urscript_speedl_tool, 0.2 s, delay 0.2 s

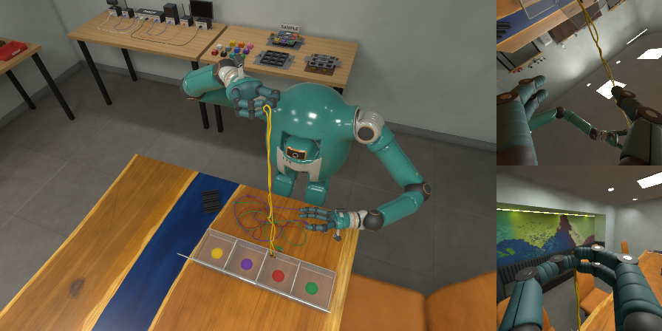R 16 426 535, 40 -17 -90, -92 0 -40, 0, tips 0 -7 130, 12 1 131, -12 2 131. L 164 958 584, -100 -5 1, 2 -55 -84, 98, tips 0 58 145, 12 -57 147, -12 -57 146. Base. Camera 2017, -3 75 66, 100 4 0

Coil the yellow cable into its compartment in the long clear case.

speedl(in_tool([0.000, 0.000, 0.000, 0.00, 0.00, 0.00]), a=5) # right
rq_move(255) # right
set_thumb([0.000, 0.000, 0.000]) # right
set_index([0.000, 0.000, 0.000]) # right
set_middle([0.000, 0.000, 0.000]) # right
speedl(in_tool([-0.050, 0.108, 0.118, -0.02, -0.03, -0.51]), a=5) # left
rq_move(57) # left
set_thumb([0.000, 0.000, 0.000]) # left
set_index([0.000, 0.000, 0.000]) # left
set_middle([0.000, 0.000, 0.000]) # left
set_base([0.000, 0.000, 0.00])
